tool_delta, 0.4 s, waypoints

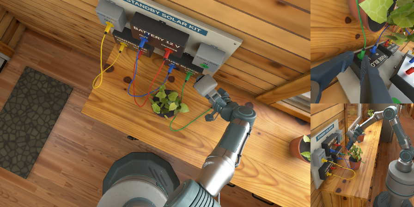R 171 996 219, -48 63 61, -59 -75 30, 24. Base. Camera 1154, 0 99 14, 100 0 0

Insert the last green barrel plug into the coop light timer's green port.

R508431470552485518500 B500500500
